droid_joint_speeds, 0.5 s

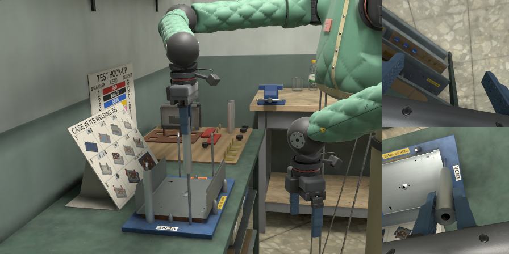R joints 88 5 -97 90 88 -82 110, 696 246 297, 0 0 -100, 42 91 0, 22. L joints 84 83 -123 129 62 -61 54, 453 457 102, 0 0 -100, 0 100 0, 110. Torso joints 911. Base. Camera 871 1358 583, -16 -96 -24, -98 18 -4

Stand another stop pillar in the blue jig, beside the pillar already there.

[-0.16, -0.03, -0.14, -0.08, -0.16, 0.18, -0.01, 1.00, 0.00, 0.00, 0.00, 0.00, 0.00, 0.00, 0.00, 0.00, 0.002, 0.000, 0.000, 0.000]
